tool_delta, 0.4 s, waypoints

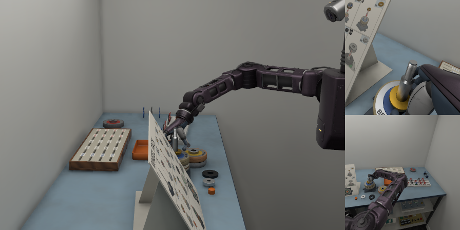R 17 497 1361, 14 88 -45, -96 0 -29, 35, tips 13 7 94, 13 72 95, 5 37 62, -8 34 55, -18 33 50. Base. Camera 1492, 0 26 96, 100 -2 0

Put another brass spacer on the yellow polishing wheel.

R496499506500500500491t500507497i500493497m500500500r500500499l500500501 B500500500
